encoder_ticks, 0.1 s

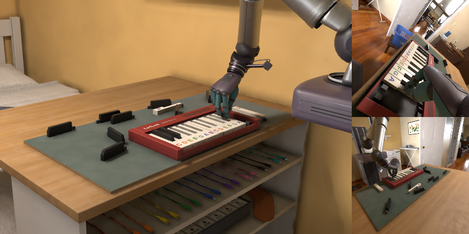R joints -15 56 -37 106 -103 -71 21, 444 19 54, 1 1 -100, 0 100 1, 0, tips 13 42 124, 23 47 124, 6 51 124, -10 40 60, -22 40 55. Torso joints 728. Base. Camera -355 1107 496, 65 -69 -32, -72 -69 3
1874,2688,1631,3258,872,1237,2283,0,13,42,124,23,47,124,6,51,124,-10,40,60,-22,40,55,728,0,0,2048

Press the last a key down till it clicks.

1876,2700,1635,3257,879,1250,2274,0,17,56,120,22,44,123,6,48,123,-10,40,59,-20,41,53,727,0,0,2048
